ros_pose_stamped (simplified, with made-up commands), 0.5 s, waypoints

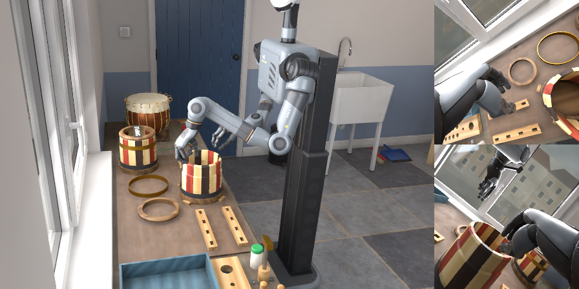R 338 -19 240, 61 11 -78, 77 14 62, 16, tips 16 31 124, 25 63 125, 6 63 125, -13 40 67. L 508 162 281, -36 -7 -93, -92 -15 37, 34, tips 17 -22 123, 26 -72 125, 6 -72 124, -13 -40 66. Base. Camera 794 1618 980, -24 -89 -40, -97 25 3
right_pose: {position: {x: 0.3381, y: -0.0193, z: 0.2399}, orientation: {x: 0.607, y: 0.723, z: 0.252, w: 0.212}}
right_gripper: {position: 0.0159}
right_thumb: {thumb_x: 0.0160, thumb_y: 0.0306, thumb_z: 0.1237}
right_index: {index_x: 0.0249, index_y: 0.0629, index_z: 0.1254}
right_middle: {middle_x: 0.0056, middle_y: 0.0631, middle_z: 0.1252}
right_ring: {ring_x: -0.0131, ring_y: 0.0401, ring_z: 0.0666}
left_pose: {position: {x: 0.5078, y: 0.1622, z: 0.2813}, orientation: {x: 0.748, y: -0.637, z: -0.118, w: 0.146}}
left_gripper: {position: 0.0341}
left_thumb: {thumb_x: 0.0167, thumb_y: -0.0215, thumb_z: 0.1234}
left_index: {index_x: 0.0258, index_y: -0.0722, index_z: 0.1245}
left_middle: {middle_x: 0.0056, middle_y: -0.0720, middle_z: 0.1243}
left_ring: {ring_x: -0.0131, ring_y: -0.0404, ring_z: 0.0662}
base: {forward: 0.0000, left: 0.0000, turn_left: 0.000}

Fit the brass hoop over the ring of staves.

right_pose: {position: {x: 0.4371, y: -0.0759, z: 0.2499}, orientation: {x: 0.574, y: 0.802, z: 0.133, w: 0.096}}
right_gripper: {position: 0.0238}
right_thumb: {thumb_x: 0.0170, thumb_y: 0.0266, thumb_z: 0.1238}
right_index: {index_x: 0.0254, index_y: 0.0667, index_z: 0.1251}
right_middle: {middle_x: 0.0056, middle_y: 0.0661, middle_z: 0.1242}
right_ring: {ring_x: -0.0135, ring_y: 0.0400, ring_z: 0.0668}
left_pose: {position: {x: 0.5078, y: 0.1619, z: 0.2812}, orientation: {x: 0.749, y: -0.635, z: -0.118, w: 0.145}}
left_thumb: {thumb_x: 0.0169, thumb_y: -0.0214, thumb_z: 0.1229}
left_index: {index_x: 0.0255, index_y: -0.0723, index_z: 0.1245}
left_middle: {middle_x: 0.0056, middle_y: -0.0716, middle_z: 0.1243}
left_ring: {ring_x: -0.0134, ring_y: -0.0409, ring_z: 0.0658}
base: {forward: 0.0000, left: 0.0000, turn_left: 0.001}
